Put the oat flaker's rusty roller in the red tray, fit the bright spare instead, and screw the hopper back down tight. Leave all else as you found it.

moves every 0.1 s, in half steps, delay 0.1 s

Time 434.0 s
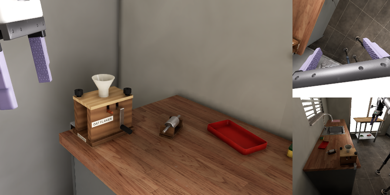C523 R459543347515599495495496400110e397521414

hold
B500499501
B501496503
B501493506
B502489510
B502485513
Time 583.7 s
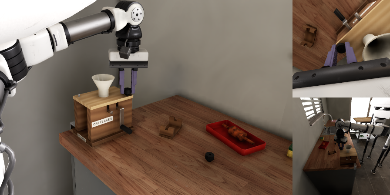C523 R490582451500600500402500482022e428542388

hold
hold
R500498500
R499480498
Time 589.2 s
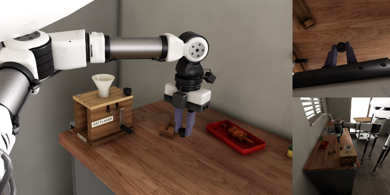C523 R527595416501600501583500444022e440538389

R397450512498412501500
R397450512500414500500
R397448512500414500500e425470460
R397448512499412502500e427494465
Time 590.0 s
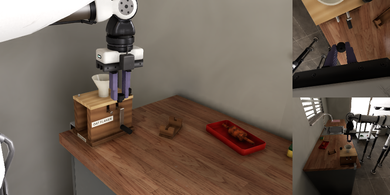C523 R484573422500600500578500563022e408525374

R401464532500402500500e461494468
R410492548498396501500e479490479
R425514562499396502500e495492491
R446538570499406502500
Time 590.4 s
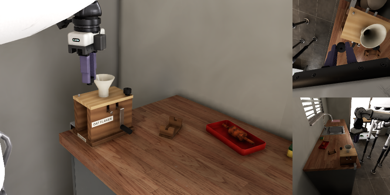C523 R464566429501600500518500598022e399522366

R462548570501420502500
R479544554502442501500
R488530535502462499500
R495516518500482500500
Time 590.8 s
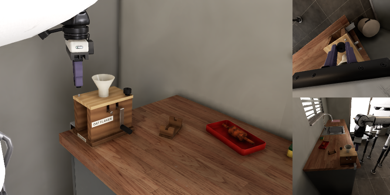C523 R455574443500600500460500592022e402524369

hold
hold
hold
hold
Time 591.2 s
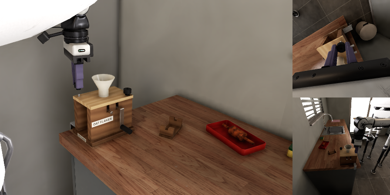C523 R454576445500600500453500588022e403525370

hold
R500508500
R500518500
R500522500
R500518500
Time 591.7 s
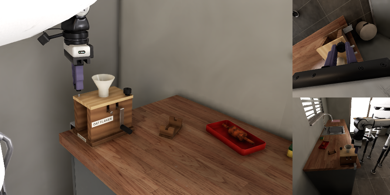C523 R454578445500600500453500588022e403526370

R500514500
R500512500502508499500
R500510500502548499500
R500506500499594498500
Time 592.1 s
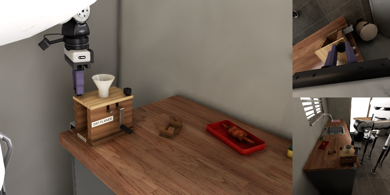C523 R454581445500600500455499589022e402527370

R498506501499620498500
R498506501499624498500
R498506501499624498500
R498506501499624498500
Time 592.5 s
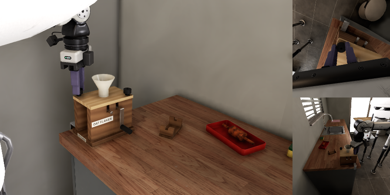C523 R454581445500600500528500596022e401531372

R498506501499626498500
R498506501499626498500
R498506499499624498500
R498506499499624498500
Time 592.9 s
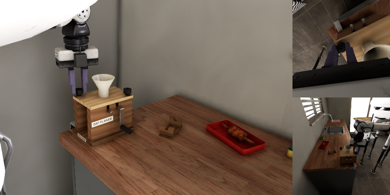C523 R454581445500600500593500538022e400535373

R498506499499626498500
R498506499499626498500
R498506499499624498500
R496506499498624499500
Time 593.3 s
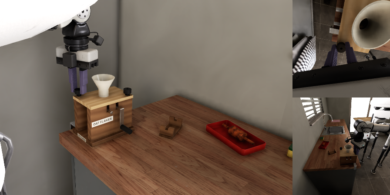C523 R455581445500600501588501452022e400538374

R496506499498626499500e497498497
R496506499499626498500
R496506499498624499500
R496506499498624499500
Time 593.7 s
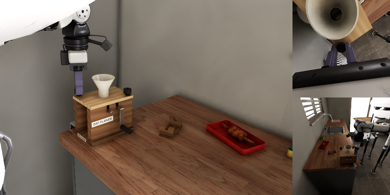C523 R455581445500600501517501402022e400539374

R496506499498624499500e501504502
R496506501498624499500e498490494
R496506501499626498500
R496506501499626498500
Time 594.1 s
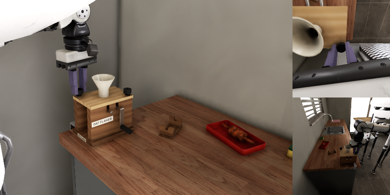C523 R455581445500600501435500424022e400539374

R496506501498624501500
R496506501500618500500
R496506501499590498500
R496506501498558501500
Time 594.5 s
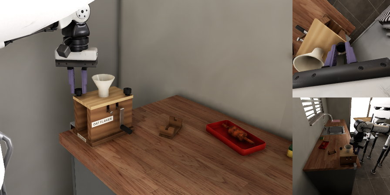C523 R455581445500600501400500502022e400541374

R496506501498528501500
hold
hold
R496506501500500500512
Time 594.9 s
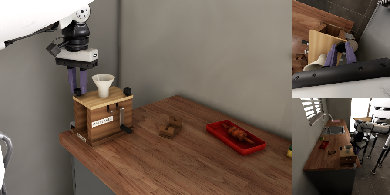C523 R455581445500600500404500528022e400542374

hold
hold
hold
hold
hold
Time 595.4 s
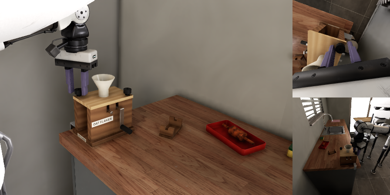C523 R454582445500600500404500528034e399542374

R502500499500492500500
R500500500498452501500
R500500500498406501500
R500498500500382500500
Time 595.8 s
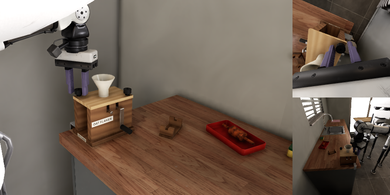C523 R454582445500600500401500515034e400542374

R500500500500376500500
R500498500500376500500
R500500500500376500500
R500500500501376502500
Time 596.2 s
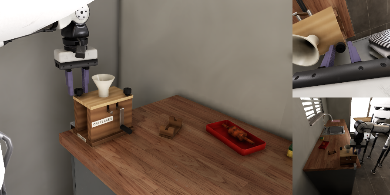C523 R454581445500600500425500434034e400539373

R500500500499376502500
R502498499498376501500
R500500500500376500500
R500500500500376500500
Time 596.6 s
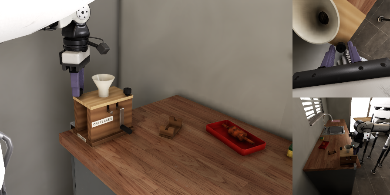C523 R454581445500600500504500400034e400535373

R500500500500376500500
R501498502500376500500
R500498500501376502500
R500500500501376502500
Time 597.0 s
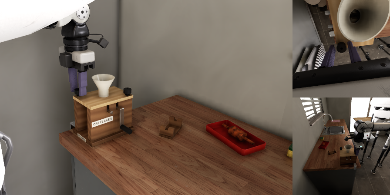C523 R454581445500600500581500441034e401531372

R500500500500376500500
R500500500500376500500e500500500
R500498500500376500500
R500500500498376501500e499508502
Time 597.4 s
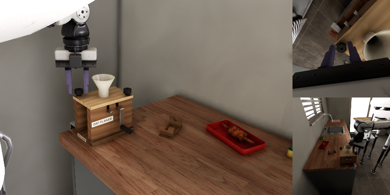C523 R454581445500600500597500526034e401527371

R500498500498376501500e501504502
R500500500500378500500
R500500500501376502500e500500500
R500498500499376502500
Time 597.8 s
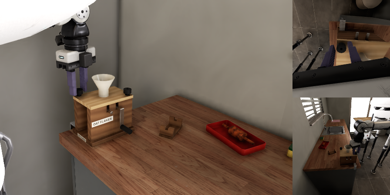C523 R454581445500600500541500591034e402527370

R500502500498382501500e502494499
R500500500500412500500
R499500498500446500466
R500500500500474500500
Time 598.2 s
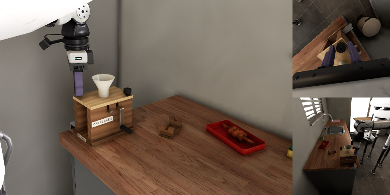C523 R454581445500600500463500593034e402526370

R501500502500490500500
hold
hold
hold
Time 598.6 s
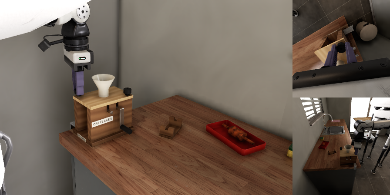C523 R454581445500600500452500588022e402526370

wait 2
R500500500500550500500
R500500500502598499500
R500500500502622499500
R500500500500624500500
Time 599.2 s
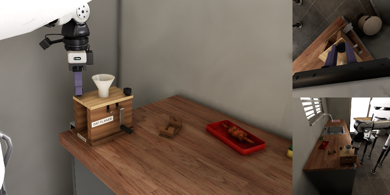C523 R454581445500600500484500599022e401527371

R500500500499624498500
R500500500501624498500
R498500501501624498500
R498500501499624498500
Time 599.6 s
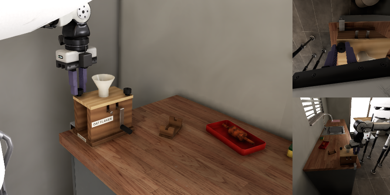C523 R454581445499600500567501574022e401532372

R498500499499624498500
R498500499499624496500
R498500499499624496500
R498500499499624496500
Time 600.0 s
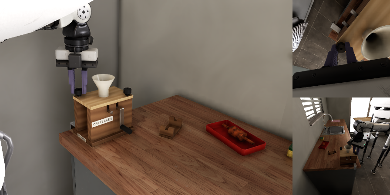C523 R455581445499600500600501494022e400536373

R498500499499622496500
R498500499497622497500
R496500499497624497500
R496500499498624499500e499498498
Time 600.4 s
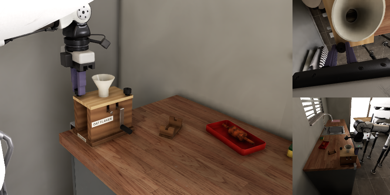C523 R455581445499600501559501419022e400539374

R496500499498624499500
R496500499498624499500
R496500499498624499500
R496500501498624499500e503502503
